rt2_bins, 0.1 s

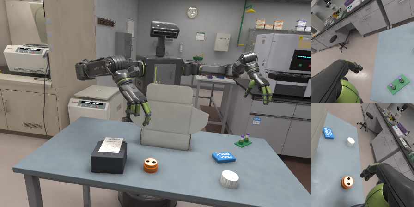R 539 -389 1043, 0 -1 -100, 91 42 -1, 76, tips 15 1 125, 23 92 125, 7 92 125, -10 40 66, -21 39 60. L 592 258 1084, 0 0 -100, -100 0 0, 96, tips 15 12 123, 23 -106 124, 6 -106 125, -10 -40 66, -21 -39 60. Base. Camera 1178 -682 1342, -82 48 -31, 48 87 7

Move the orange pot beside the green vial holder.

0 137 131 113 128 129 138 53 128 128 128 128 128 128 128 128 128 128 128 128 128 128 128 128 128 128 128 128 128 0 128 128 128 128 128 128 128 128 128 128 128 128 128 128 128 128 128 128
